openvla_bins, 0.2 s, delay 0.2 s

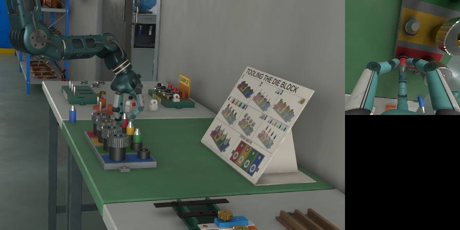R -153 15 1779, -7 97 23, -100 -7 0, 17, tips 0 -16 152, 15 9 152, -15 9 152. Base. Camera 1296, 6 -97 -23

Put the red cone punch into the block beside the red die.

128 128 128 128 128 128 4 128 128 128 128 128 128 128 128 127 128 128 128
